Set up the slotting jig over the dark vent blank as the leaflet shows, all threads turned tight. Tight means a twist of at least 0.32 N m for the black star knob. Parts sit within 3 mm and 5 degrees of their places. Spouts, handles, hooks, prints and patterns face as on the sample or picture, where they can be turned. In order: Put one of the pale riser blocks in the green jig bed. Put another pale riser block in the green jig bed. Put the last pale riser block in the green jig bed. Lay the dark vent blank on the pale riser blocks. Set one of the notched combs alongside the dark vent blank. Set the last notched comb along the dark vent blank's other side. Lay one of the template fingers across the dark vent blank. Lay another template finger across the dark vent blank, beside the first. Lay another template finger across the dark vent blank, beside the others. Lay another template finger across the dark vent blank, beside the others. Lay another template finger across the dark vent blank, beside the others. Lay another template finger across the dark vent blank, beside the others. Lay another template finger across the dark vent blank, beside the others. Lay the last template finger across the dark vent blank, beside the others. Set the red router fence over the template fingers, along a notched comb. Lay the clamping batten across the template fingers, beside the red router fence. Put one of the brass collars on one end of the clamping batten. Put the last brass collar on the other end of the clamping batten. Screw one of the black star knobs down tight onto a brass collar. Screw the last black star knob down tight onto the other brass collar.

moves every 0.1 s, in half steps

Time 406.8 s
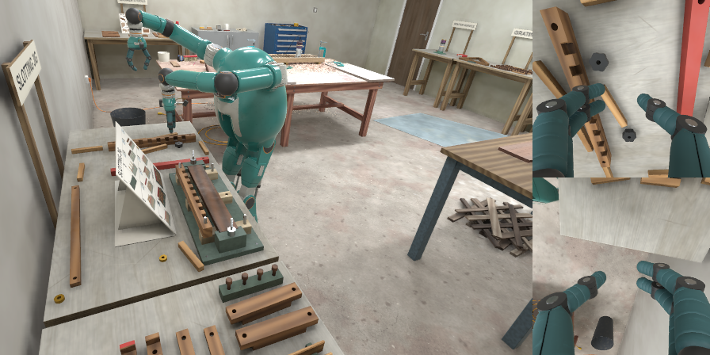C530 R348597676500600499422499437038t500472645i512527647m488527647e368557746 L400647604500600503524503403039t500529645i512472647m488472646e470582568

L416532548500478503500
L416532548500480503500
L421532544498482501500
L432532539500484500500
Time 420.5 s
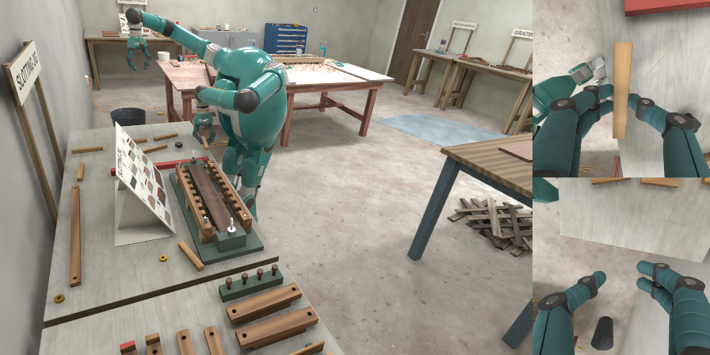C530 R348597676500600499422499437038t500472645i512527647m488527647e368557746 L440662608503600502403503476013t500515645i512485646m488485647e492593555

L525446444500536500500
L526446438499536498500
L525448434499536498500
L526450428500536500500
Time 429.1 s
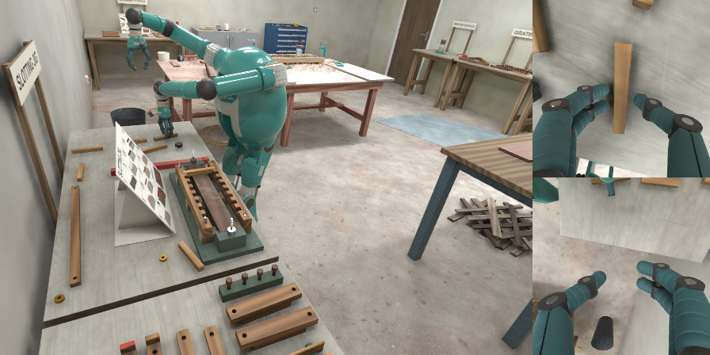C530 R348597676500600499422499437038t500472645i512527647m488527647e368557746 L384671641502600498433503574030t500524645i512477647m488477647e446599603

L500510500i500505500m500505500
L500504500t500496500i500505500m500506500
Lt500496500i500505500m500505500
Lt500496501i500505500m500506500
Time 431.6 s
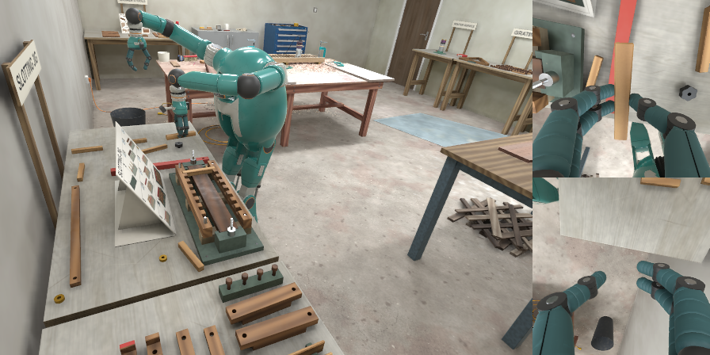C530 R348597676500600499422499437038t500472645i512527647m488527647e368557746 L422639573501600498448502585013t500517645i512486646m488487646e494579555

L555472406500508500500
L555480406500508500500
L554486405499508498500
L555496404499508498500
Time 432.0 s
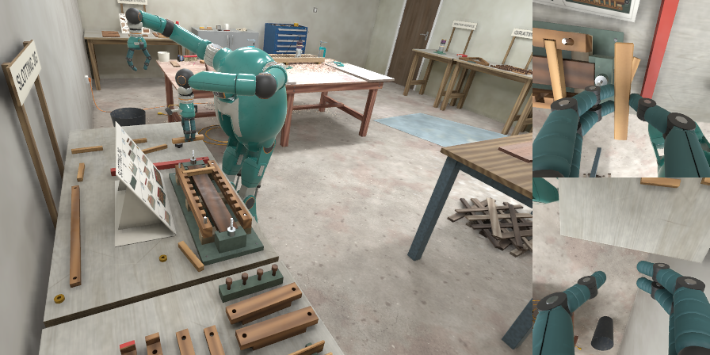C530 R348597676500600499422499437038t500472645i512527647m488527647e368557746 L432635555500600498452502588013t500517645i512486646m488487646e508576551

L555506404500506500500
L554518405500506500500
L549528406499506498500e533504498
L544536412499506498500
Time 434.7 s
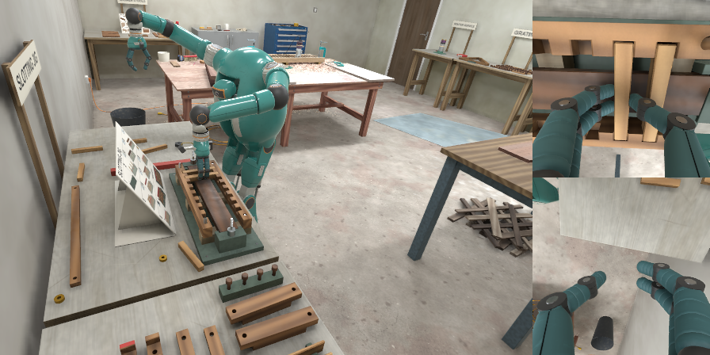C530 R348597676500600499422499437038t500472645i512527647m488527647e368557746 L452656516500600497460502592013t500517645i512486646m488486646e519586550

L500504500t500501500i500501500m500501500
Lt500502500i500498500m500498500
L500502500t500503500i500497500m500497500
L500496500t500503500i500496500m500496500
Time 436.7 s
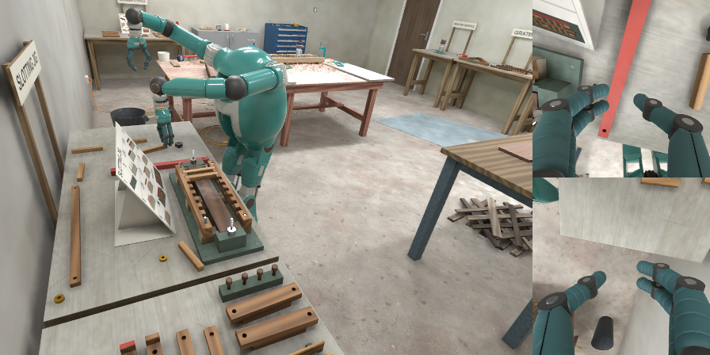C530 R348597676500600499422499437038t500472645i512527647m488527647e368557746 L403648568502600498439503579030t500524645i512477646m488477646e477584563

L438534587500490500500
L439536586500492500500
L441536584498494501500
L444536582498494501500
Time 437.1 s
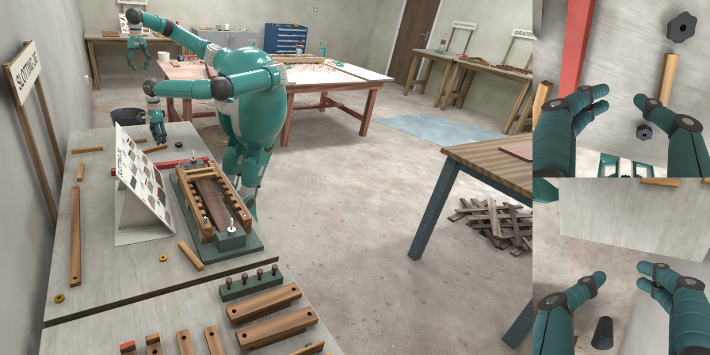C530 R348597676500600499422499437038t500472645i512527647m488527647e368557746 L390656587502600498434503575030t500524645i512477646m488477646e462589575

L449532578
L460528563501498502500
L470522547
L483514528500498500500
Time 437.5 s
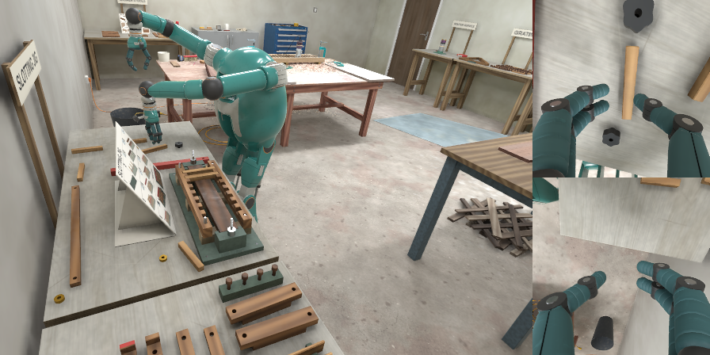C530 R348597676500600499422499437038t500472645i512527647m488527647e368557746 L381662601502600499433503574030t500524645i512477646m488477646e453593587

L491508514
hold
hold
hold
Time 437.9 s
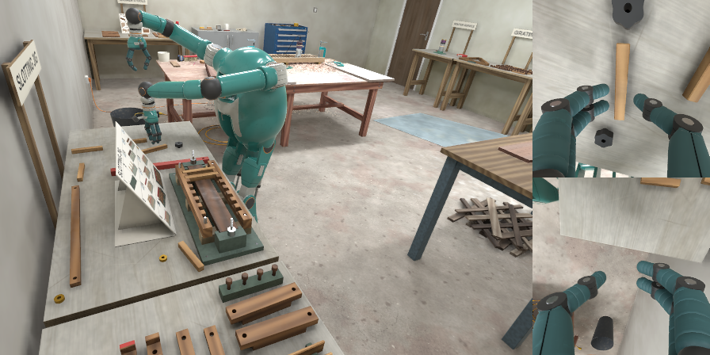C530 R348597676500600499422499437038t500472645i512527647m488527647e368557746 L380663603502600498432503573030t500524645i512477646m488477646e451594589

hold
L500508500
L500516500
L502528499
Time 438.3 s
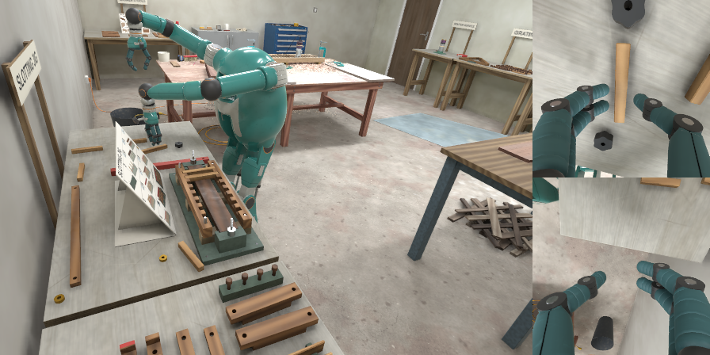C530 R348597676500600499422499437038t500472645i512527647m488527647e368557746 L380665603502600498432503573030t500524645i512477646m488477646e451595590

L502534499
L502534499
L500528500t500497500i500504500m500504500
L500520500m500505500
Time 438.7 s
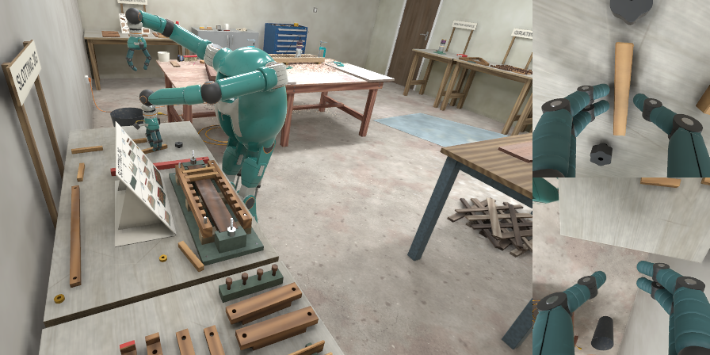C530 R348597676500600499422499437038t500472645i512527647m488527647e368557746 L380672603502600498432503573027t500523645i512479646m488478646e451598591

L500512500t500496500i500504500
Lt500496500i500504500m500505500
Li500504500m500505500
Lt500496500i500504500m500505500
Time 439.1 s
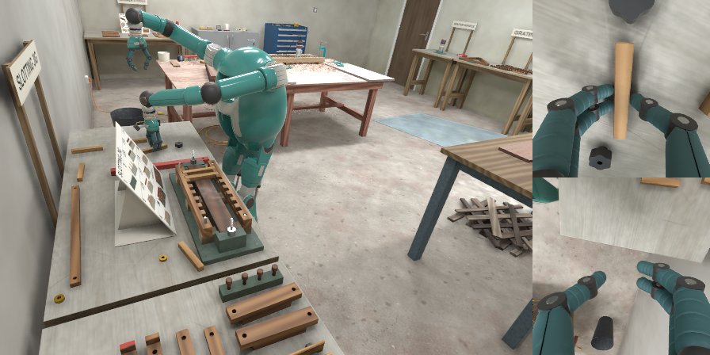C530 R348597676500600499422499437038t500472645i512527647m488527647e368557746 L380673603502600498432503573018t500519645i512483646m488484647e451599591

Lt500497501i500504500m500505500
Lt500501500i500504500m500501500
Lt500498499i500502499m500502499
L500498500t500492496i500506497m500507497
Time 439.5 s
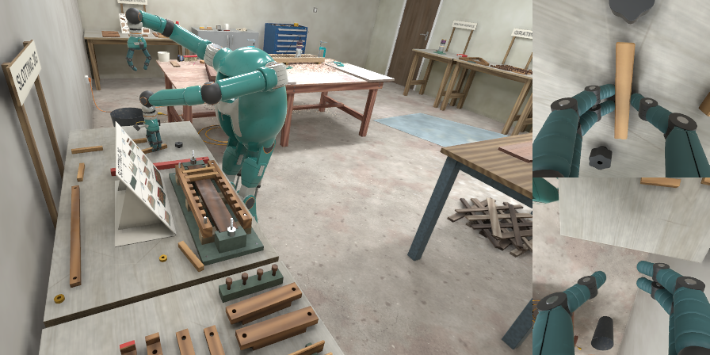C530 R348597676500600499422499437038t500472645i512527647m488527647e368557746 L380673603502600498432503573016t500519645i512485646m488486647e451599591

L505488496500502500500t500485494i500509496m500511496
L510472490500504500500t500484493i500510496m500512495
L525454474500506500500t500485494
L540440460500508500500
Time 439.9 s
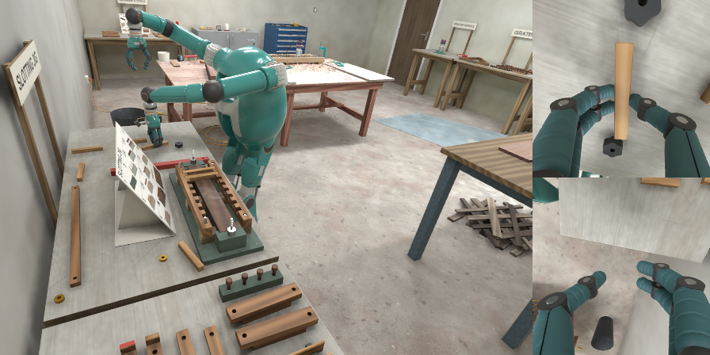C530 R348597676500600499422499437038t500472645i512527647m488527647e368557746 L384666599502600498435503576013t500517644i512486646m488486646e454596586

L554436445501510502500i500510496
L562440439500512500500
L564444432500512500500
L561446432502510499500
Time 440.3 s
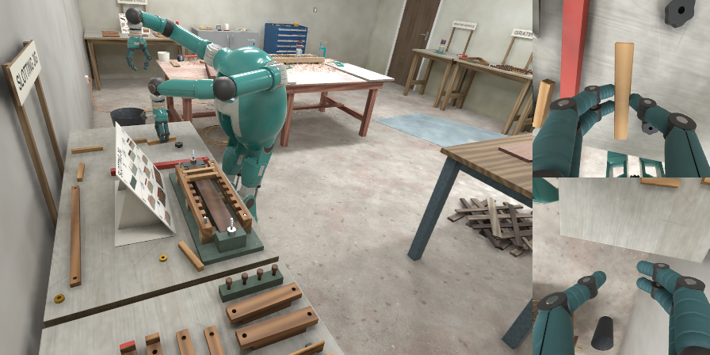C530 R348597676500600499422499437038t500472645i512527647m488527647e368557746 L397653585501600498441502581013t500517644i512486646m488486646e467588570

L563450428500508497500
L564454425500508497500
L564458422502506499500
L563460420500504500500
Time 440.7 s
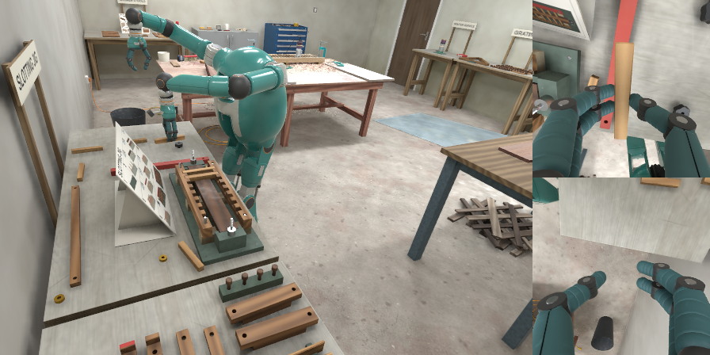C530 R348597676500600499422499437038t500472645i512527647m488527647e368557746 L411643569501600498446502584013t500517644i512486646m488486646e483582559

L563466420500504500500
L563472420
L562478416499504498500
L562482413499504498500
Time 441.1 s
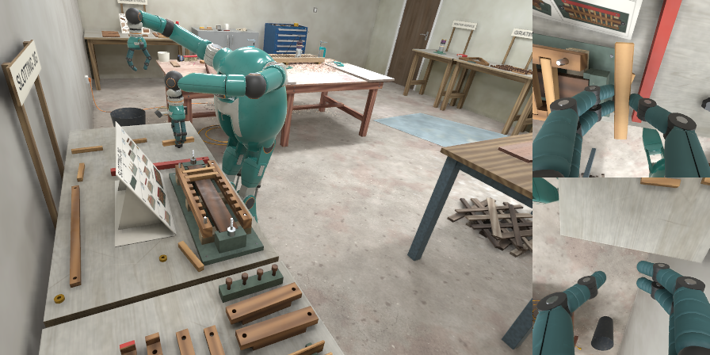C530 R348597676500600499422499437038t500472645i512527647m488527647e368557746 L424637551501600497448503586013t500517644i512486646m488486646e497578553

L564490412500504500500
L565498414500504500500
L564506412499504498500
L562512413499506498500
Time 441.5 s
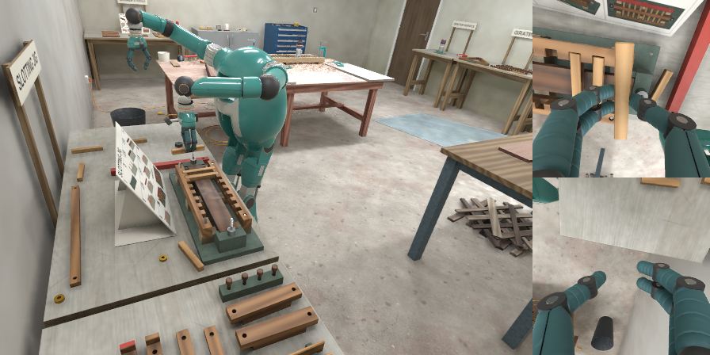C530 R348597676500600499422499437038t500472645i512527647m488527647e368557746 L437637534501600497450503587013t500517644i512486646m488486646e510578551

L559520416500508500500
L560528417500508500500
L557534422500508500500
L551538432500508500500
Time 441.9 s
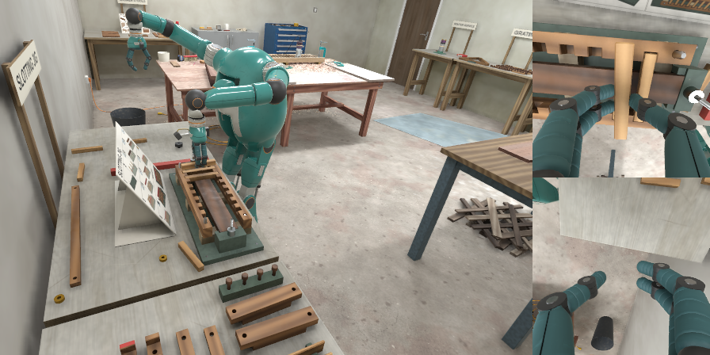C530 R348597676500600499422499437038t500472645i512527647m488527647e368557746 L451643514501600498456502590013t500517644i512486646m488486646e517580550

L539536446498508501500
L528530461497506500500
L516520478499504498500
L508512491
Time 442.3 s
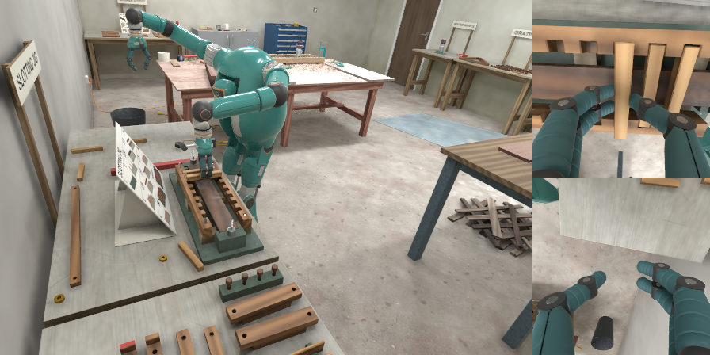C530 R348597676500600499422499437038t500472645i512527647m488527647e368557746 L456649507501600498460503592013t500517644i512486646m488486646e518584550

L502504496
L502500499498500501500
hold
hold
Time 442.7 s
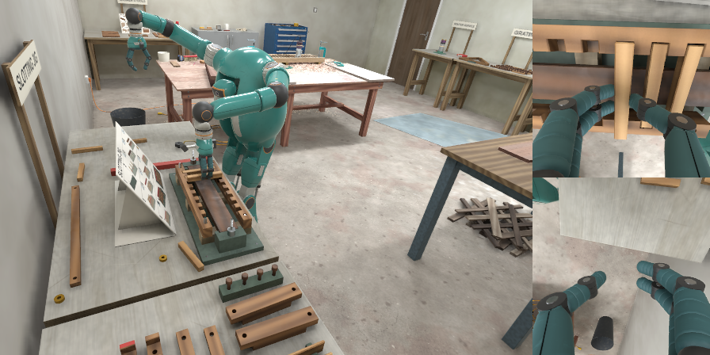C530 R348597676500600499422499437038t500472645i512527647m488527647e368557746 L457649507500600497460503592013t500517644i512486646m488486646e519584550

L497502500
hold
L498504501502500499500
L498506501
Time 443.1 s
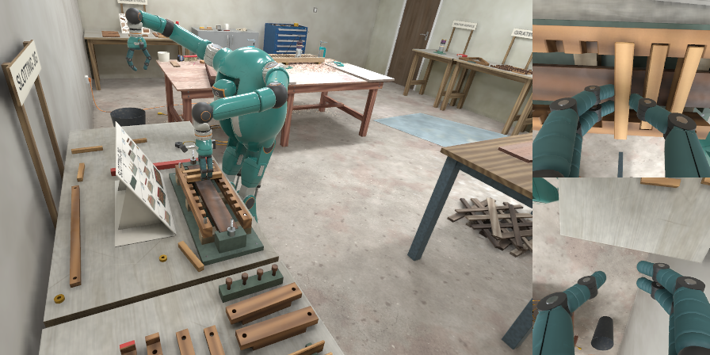C530 R348597676500600499422499437038t500472645i512527647m488527647e368557746 L456650507501600497460503592013t500517644i512486646m488486646e518584550

L498510501
L500514500
L500520500
L500524500
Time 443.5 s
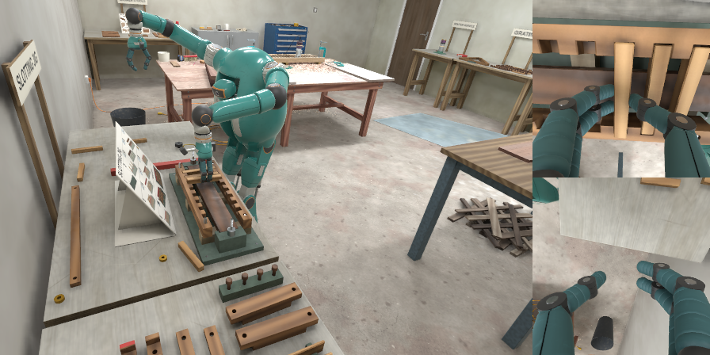C530 R348597676500600499422499437038t500472645i512527647m488527647e368557746 L456654507501600498460503592013t500516644i512486646m488486646e517585550

L498522501
L498510501
hold
hold
hold
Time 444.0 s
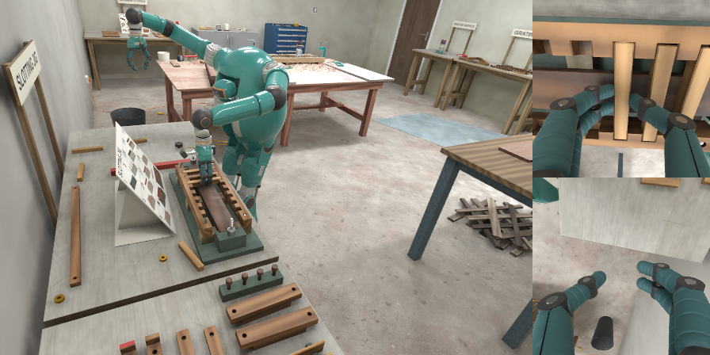C530 R348597676500600499422499437038t500472645i512527647m488527647e368557746 L456656507501600497460503592013t500516644i512486646m488486646e517587550

R500510490500494500500t500504500i500496500m500496500 L498502501t500490496i500508497m500509496
R502524476500488500500t500506499i500494499m500495499 L498504501t500497499i500503499m500503499
R502546456500478500500t500503500i500496500m500497500 L500502500t500501500i500499500m500499500
R503564440500470500500t500507498i500494498m500494498 L502500499t500502500i500498500m500498500
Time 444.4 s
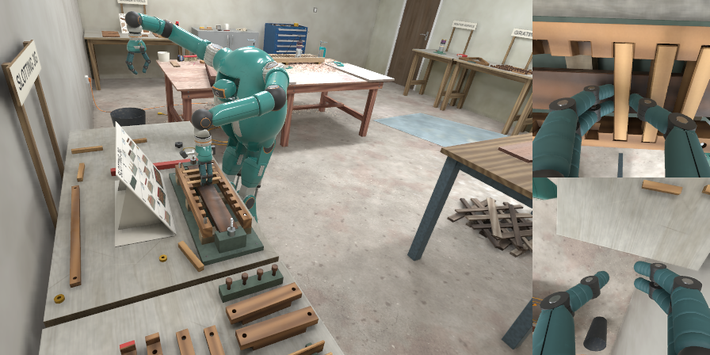C530 R348602671500600499428499431029t500477645i512523646m488523646e366559742 L456656507501600497460503592015t500517645i512485646m488485646e517587550

R502576433498464501500t500499500i500500501m500499500 L502496499t500503500i500497500m500497500
R501576432498462501500i500501500 L502486499
R502574433498462501500t500497501i500502501m500502501 L508470504500494500500t500502500
R502570436498462501500 L514460509500488500500t500501500i500498500m500497500
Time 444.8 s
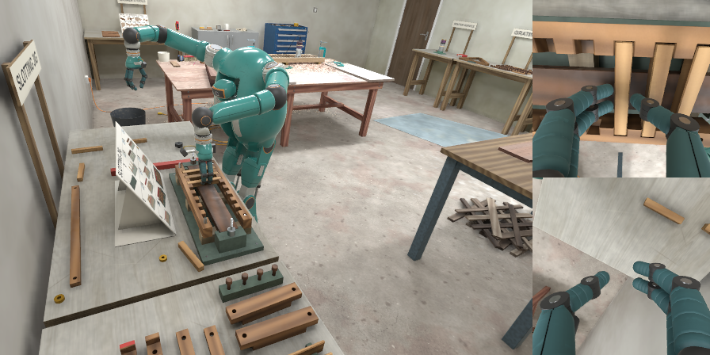C530 R349618656500600499450499414029t500476645i512523647m488522646e361565730 L457653507501600498459502591021t500520645i512482646m488483646e518586550

R502566439498462501500e488524447 L524460515500478500500i500498500m500497500
R501562444498462501500 L530466520500470500500t500501500
R500556447498462501500 L535472524503464500500t500501501i500498501
R501552452498462501500 L538478527503462500500m500499500
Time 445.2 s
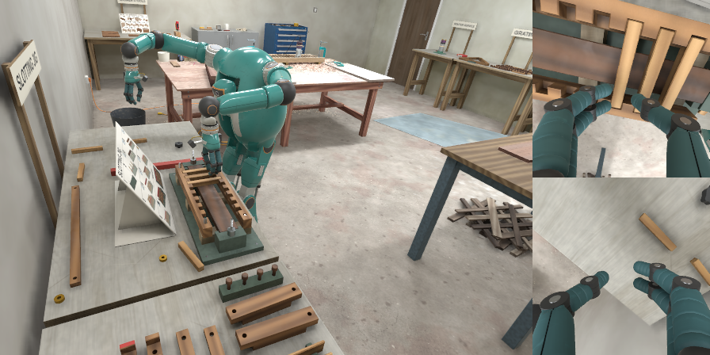C530 R349630645500600498473498404030t500476645i512523647m488523646e358571718 L462646510501600498444503583024t500521645i512480646m488480646e527581550

R500548453498462501500 L544478532501462502500e556472508
R501546454497462500500 L550476537501464502500
R500548457497462500500 L560474543503462500500
R500546457498462501500 L566474545503462500500
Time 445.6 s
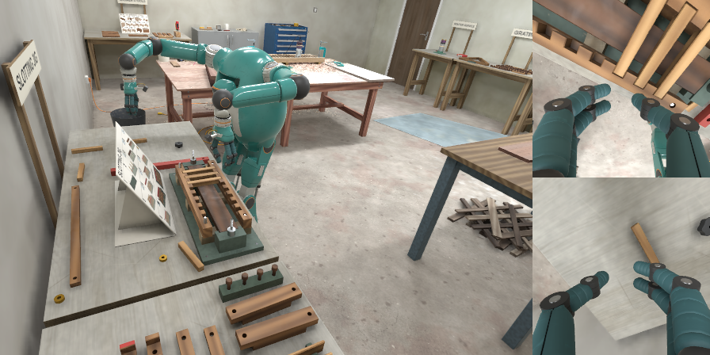C530 R349642633500600497505497400030t500476645i512523647m488523646e358578709 L474640519501600499421501561025t500522646i512479647m488479646e540575553

R502548459498462501500 L572474549501462502500
R502548459498462501500 L576472551501462502500
R500550460498464501500 L578470554503462500500
R501552462498464501500 L582470556502462499500
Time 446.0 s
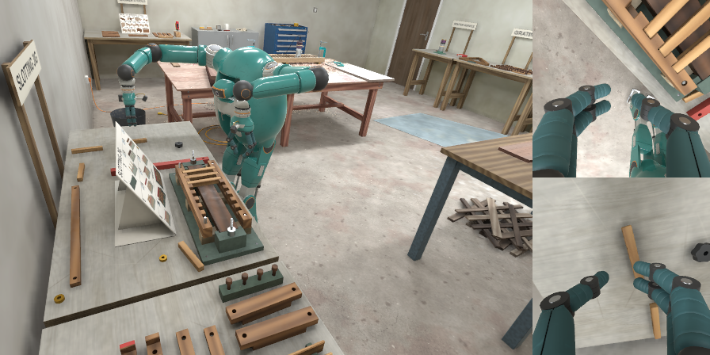C530 R349652624501600497533497406030t500476645i512523647m488523646e359584699 L490634530500600500407500536025t500522646i512479647m488479646e558567561

R502548466500468500500 L582470556500464500500
R501540472500474500500e509518468 L584470555501464502500
R500528483498484501500 L581474552503466500500
R501514492498492501500 L574478549502468499500
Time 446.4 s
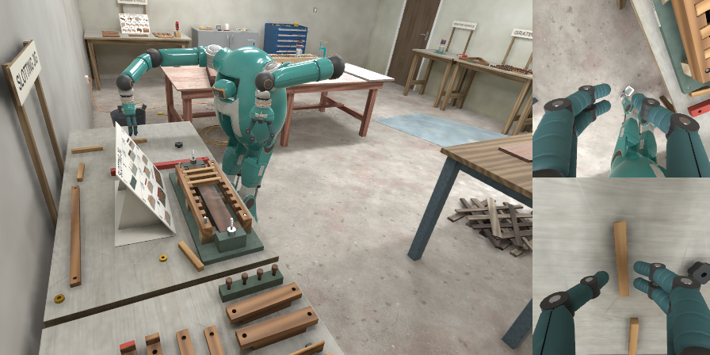C530 R349661618501600497550497413030t500476645i512523647m488523646e361589692 L506628540499600500401499513025t500522646i512479647m488479646e574558576

R500506497 L557482540502474499500
L543488530502482499500e532488546
L528496517500490500500
L515498506500494500500
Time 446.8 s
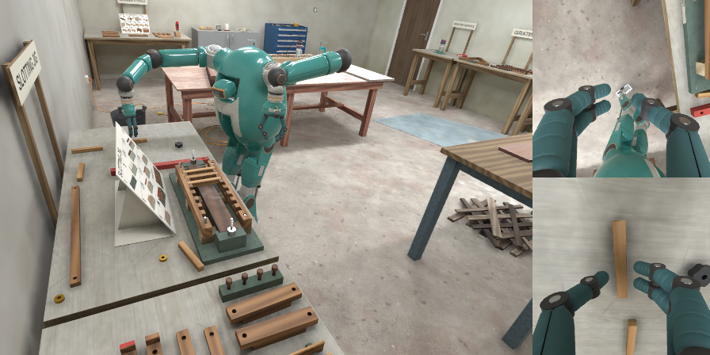C530 R349662618501600497551497414030t500476645i512523647m488523646e361590692 L518625548500600500400500495025t500522646i512479647m488479646e582554587

L507498502
hold
hold
hold
R500506500
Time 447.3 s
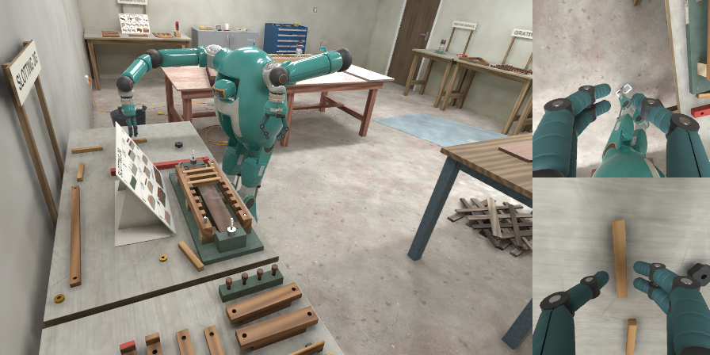C530 R349662618501600496551497414030t500476645i512523647m488523646e361590692 L519625548500600500400500494025t500522646i512479647m488479646e582554588

R500516500
R501526502
R501532502499500498500
R500532500
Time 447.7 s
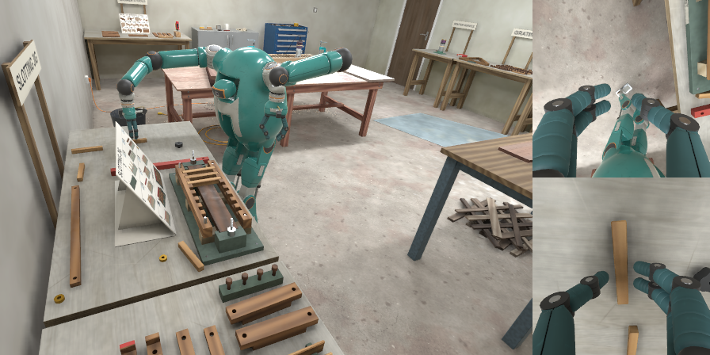C530 R349667618501600496551496414030t500476645i512523647m488523646e361592692 L519625548500600500400500494025t500522646i512479647m488479646e582554588

R500530500t500504500i500495500m500496500
R500520500
R500512500t500504500i500494500m500495500
Rt500504500i500494500m500495500
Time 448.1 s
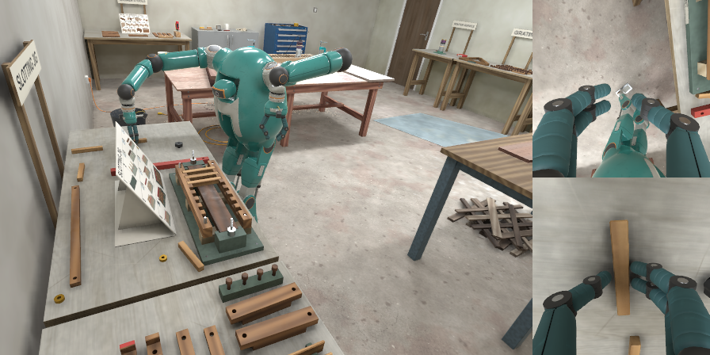C530 R349672618502600496551496414022t500479645i512519647m488519646e361595691 L519625548500600500400500494025t500522646i512479647m488479646e582554588

Rt500504500i500494500m500495500
Rt500504500i500494500m500495500
Rt500499500i500499499m500495500
Rt500501500i500498499m500499500
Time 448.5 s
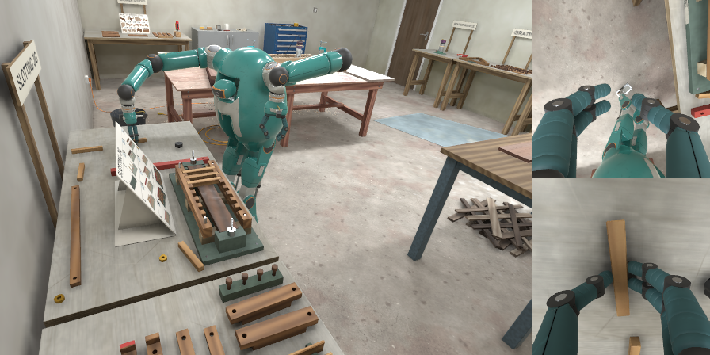C530 R349672618502600496551496414017t500481646i512515647m488515647e361595691 L519625548500600500400500494025t500522646i512479647m488479646e582554588

Rt500507497i500494497m500496498
R502498499t500514495i500490497m500493497
R506488495500502500500t500517493i500487495m500489495
R513472488500504500500
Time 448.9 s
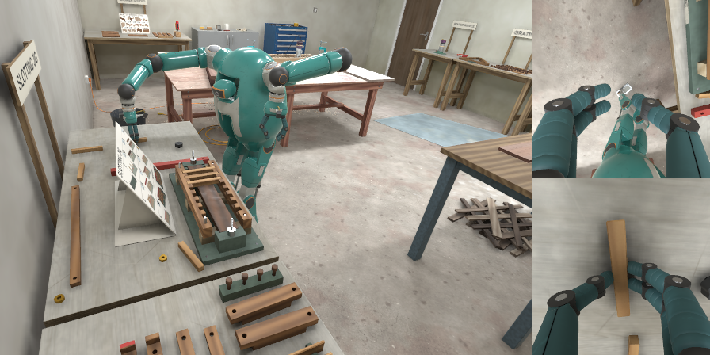C530 R350670617502600496550496414013t500483645i512514646m488514646e361595691 L519625548500600500400500494025t500522646i512479647m488479646e582554588

R529452476500510500500i500487495 L500500500
R548438464500516500500m500489496
R562434456500520500500e511462464
R570436450500520500500e518462457
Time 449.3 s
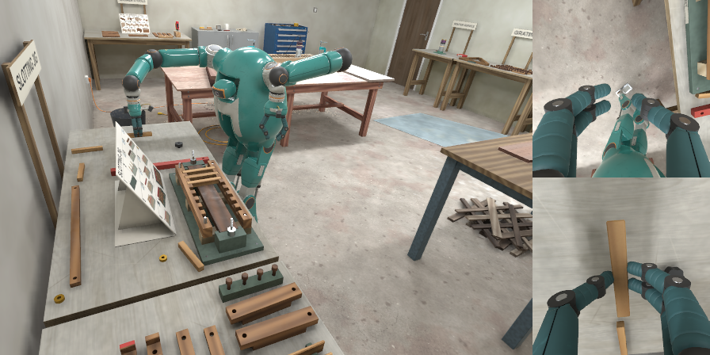C530 R361657609501600496540496408013t500483645i512514646m488514646e363589687 L519625548500600500400500494025t500522646i512479647m488479646e582554588

R574438449500520500500e520466453
R577440452502520499500
R577442452502520499500
R578438451500518500500
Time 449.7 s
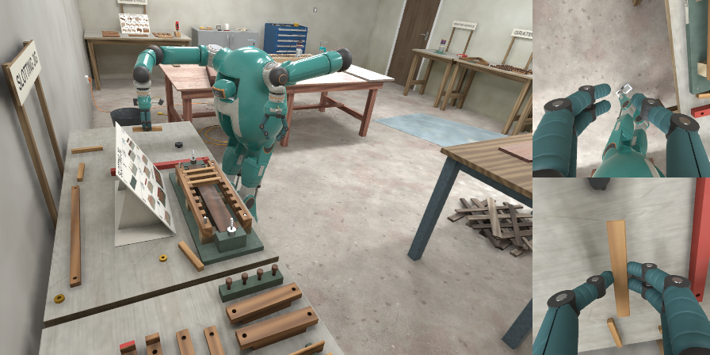C530 R378644599501600496526496403013t500483645i512514646m488514646e368582676 L519625548500600500400500494025t500522646i512479647m488479646e582554588

R578442457500518500500
R571448462500516500500
R553462470500512500500
R536476481e519480478
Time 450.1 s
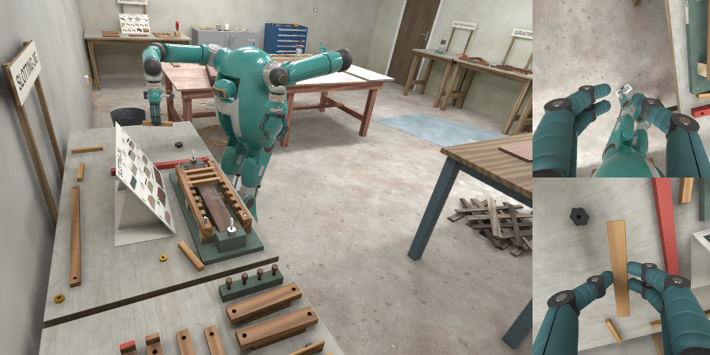C530 R391634591500600496515496401013t500483645i512514646m488514646e374577667 L519625548500600500400500494025t500522646i512479647m488479646e582554588

R516490491499502498500
R505496496
hold
hold
B501501501
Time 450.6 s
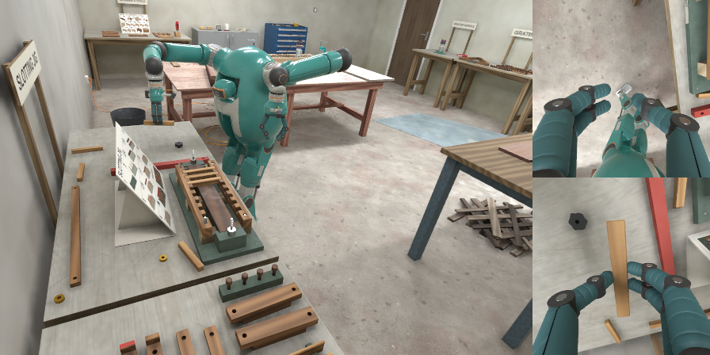C530 R393633590501600496515496401013t500483645i512514646m488514646e375575665 L519625548500600500400500494025t500522646i512479647m488479646e582554588

B505505506
B510511512
B515517518
R501502494501502502500 B519523523
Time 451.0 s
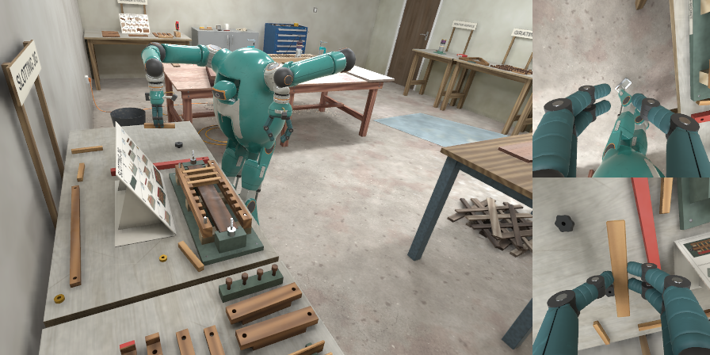C530 R397633580501600495519495402013t500483645i512514646m488514646e376575656 L524625543500600500401500490025t500522646i512479647m488479646e585554585

B523528528
B527531532
B529534536
B530536538
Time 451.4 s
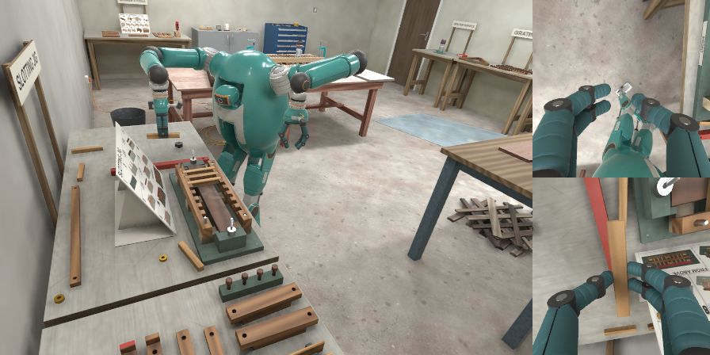C530 R409633553501600496528496404013t500483645i512514646m488514646e380575629 L539625529500600500402500480025t500522646i512479647m488479646e595554578

B531537538
B531536538
B529535537
B527533535
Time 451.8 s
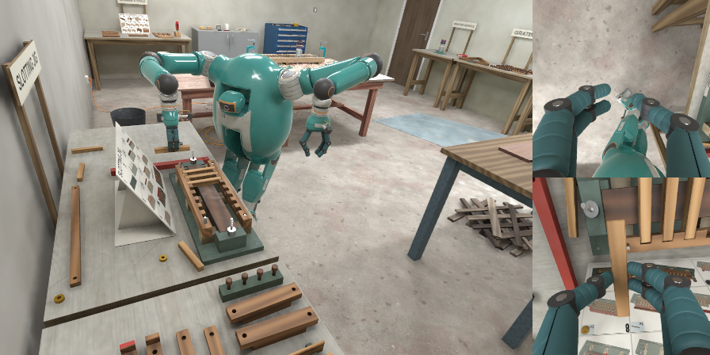C530 R423633528501600496538496407013t500483645i512514646m488514646e388575597 L556625517500600500405500470025t500522646i512479647m488479646e608554571

B526530531
B523527528
B519522523
R499500503 B514516517
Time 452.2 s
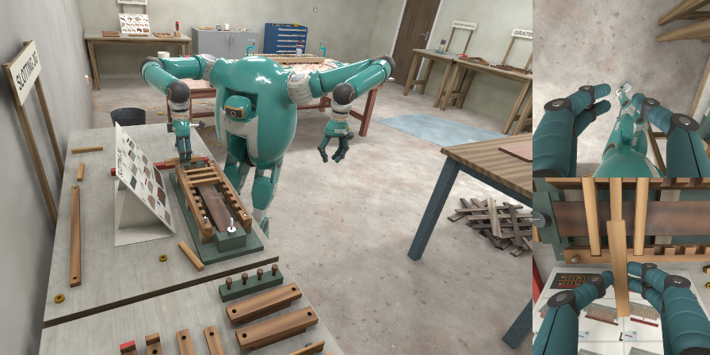C530 R439633506501600496546496411013t500483645i512514646m488514646e397575573 L572625508500600500408500461025t500522646i512479647m488479646e618554566

B509510511
B504505505
hold
hold
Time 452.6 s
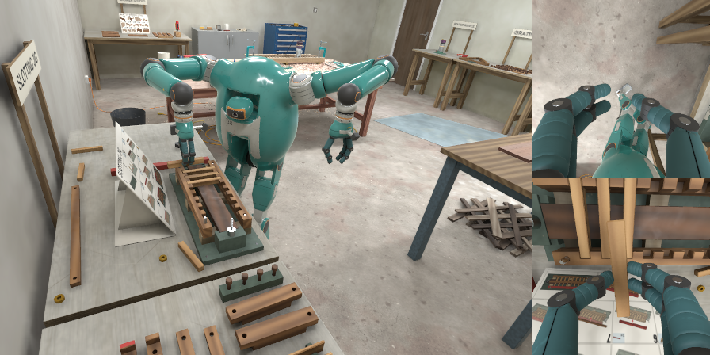C530 R441633503501600496547496412013t500483645i512514646m488514646e399575568 L574625507500600500408500460025t500522646i512479647m488479646e620554565

hold
hold
hold
R510506499
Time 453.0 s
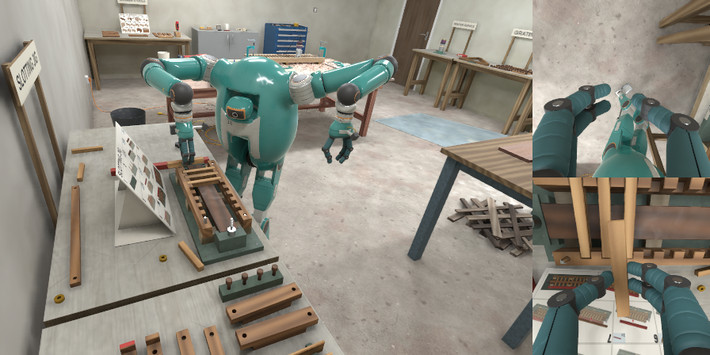C530 R441633503502600496547496412013t500483645i512514646m488514646e399575568 L574625507500600500408500460025t500522646i512479647m488479646e620554565

R524514497
R543526491500502500500
R558536484500504500500
R567542480500506500500
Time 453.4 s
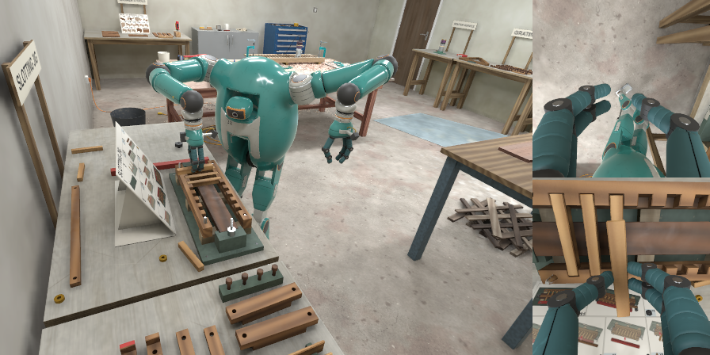C530 R452640501502600496545496411013t500483645i512514646m488514646e405578564 L574625507500600500408500460025t500522646i512479647m488479646e620554565

R566540476500508500500
R551534476498508501500
R535528479498508501500
R519520486
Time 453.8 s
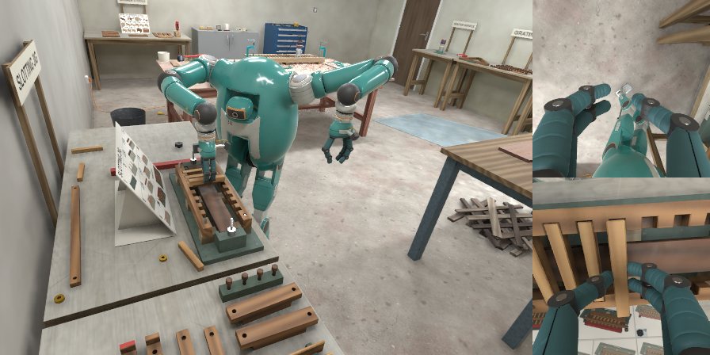C530 R462647496501600496540496409013t500483645i512514646m488514646e417583559 L574625507500600500408500460025t500522646i512479647m488479646e620554565

R508512493
hold
hold
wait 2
R500502500499500498500
